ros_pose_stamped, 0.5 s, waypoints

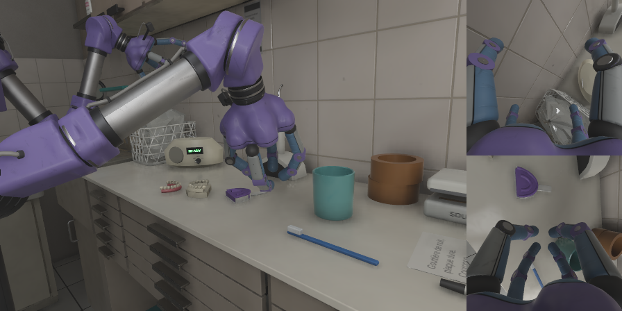R 687 -352 86, 35 31 -88, 77 -63 8, 35, tips 0 -30 177, 26 0 176, 0 25 176, -25 0 176. L 616 258 331, 84 0 -54, 0 -100 0, 195, tips 0 110 179, 110 0 179, 0 -110 179, -110 0 179. Camera 421 -902 258, 32 93 -21, 94 -34 -6
right_pose: {position: {x: 0.6871, y: -0.3519, z: 0.0864}, orientation: {x: -0.873, y: -0.425, z: -0.231, w: 0.066}}
right_gripper: {position: 0.0351}
right_thumb: {thumb_x: 0.0000, thumb_y: -0.0295, thumb_z: 0.1770}
right_index: {index_x: 0.0256, index_y: 0.0004, index_z: 0.1761}
right_middle: {middle_x: -0.0002, middle_y: 0.0252, middle_z: 0.1762}
right_ring: {ring_x: -0.0250, ring_y: 0.0003, ring_z: 0.1763}
left_pose: {position: {x: 0.6158, y: 0.2580, z: 0.3313}, orientation: {x: -0.878, y: 0.000, z: -0.479, w: 0.000}}
left_gripper: {position: 0.1954}
left_thumb: {thumb_x: 0.0000, thumb_y: 0.1098, thumb_z: 0.1788}
left_index: {index_x: 0.1099, index_y: 0.0000, index_z: 0.1788}
left_middle: {middle_x: 0.0000, middle_y: -0.1099, middle_z: 0.1788}
left_ring: {ring_x: -0.1099, ring_y: 0.0000, ring_z: 0.1788}

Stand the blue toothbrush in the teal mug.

right_pose: {position: {x: 0.6831, y: -0.4611, z: 0.0623}, orientation: {x: -0.831, y: -0.557, z: -0.002, w: 0.000}}
right_gripper: {position: 0.0433}
right_thumb: {thumb_x: 0.0000, thumb_y: -0.0313, thumb_z: 0.1785}
right_index: {index_x: 0.0318, index_y: 0.0004, index_z: 0.1789}
right_middle: {middle_x: -0.0002, middle_y: 0.0315, middle_z: 0.1790}
right_ring: {ring_x: -0.0319, ring_y: 0.0003, ring_z: 0.1791}
left_pose: {position: {x: 0.6159, y: 0.2582, z: 0.3312}, orientation: {x: -0.878, y: 0.000, z: -0.479, w: 0.000}}
